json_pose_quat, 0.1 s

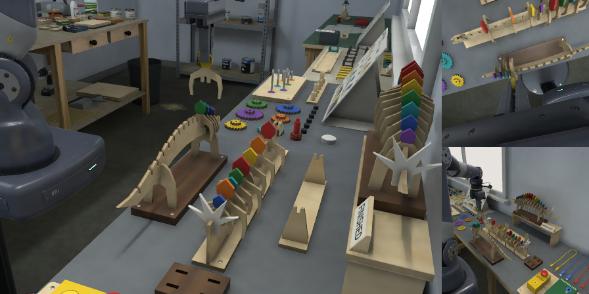R 377 251 288, 1 0 -100, 0 -100 0, 5. Base. Camera 721 -600 491, -30 86 -42, 94 35 4
{"arm": {"position": [0.377, 0.251, 0.288], "rotation": [0.001, -1.000, -0.002, -0.003], "gripper": 0.005}, "base": [0.000, 0.000, 0.000]}

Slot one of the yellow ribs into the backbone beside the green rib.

{"arm": {"position": [0.362, 0.237, 0.262], "rotation": [-0.001, -1.000, -0.002, -0.001], "gripper": 0.000}}
